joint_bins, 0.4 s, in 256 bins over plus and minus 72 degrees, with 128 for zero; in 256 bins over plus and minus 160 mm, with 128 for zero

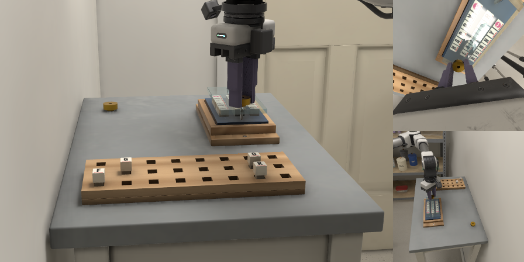R joints -23 93 88 125 87 89 146, 544 -254 927, 0 0 -100, -93 -38 0, 25. Torso joints 651. Base. Camera 1052 552 1168, -44 -84 -30, -88 47 0

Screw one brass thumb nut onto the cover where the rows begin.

128 128 128 128 128 128 153 93 128 128 128 128
